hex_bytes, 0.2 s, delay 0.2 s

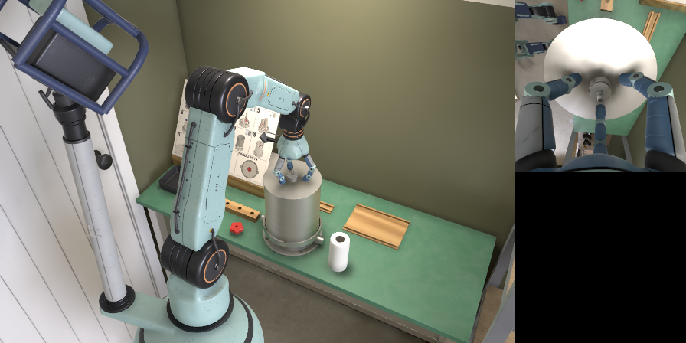R 62 934 1059, -1 100 0, 80 0 61, 62, tips 0 -39 147, 34 20 147, -34 20 146. Base. Camera 1203, -3 65 76, 100 5 0

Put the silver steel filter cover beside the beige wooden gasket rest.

800800800800800800A7680086F7FA79B7CD7FE85B7C6801800800800
